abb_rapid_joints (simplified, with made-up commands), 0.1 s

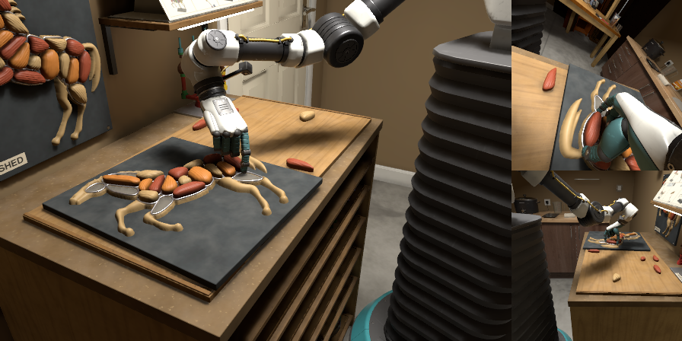R joints 38 26 58 58 -99 -89, 504 -360 50, 0 0 -100, 16 99 0, 47, tips 14 5 124, 15 89 126, 6 45 63, -10 43 56, -22 42 51. Torso joints 443. Base. Camera 1011 302 471, -57 -67 -47, -75 66 -1
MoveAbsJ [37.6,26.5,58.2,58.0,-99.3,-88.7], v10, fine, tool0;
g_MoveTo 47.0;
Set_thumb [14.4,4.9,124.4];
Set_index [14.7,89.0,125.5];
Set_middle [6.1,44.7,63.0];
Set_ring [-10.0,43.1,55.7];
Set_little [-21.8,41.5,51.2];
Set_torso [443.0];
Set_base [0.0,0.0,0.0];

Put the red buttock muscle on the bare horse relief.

MoveAbsJ [37.6,26.5,58.3,58.0,-99.3,-88.7], v10, fine, tool0;
g_MoveTo 32.0;
Set_thumb [14.3,8.9,124.4];
Set_index [15.7,85.0,125.5];
Set_middle [6.1,44.8,63.0];
Set_ring [-10.1,43.4,55.5];
Set_little [-21.4,41.5,51.2];
Set_base [0.1,0.1,0.0];
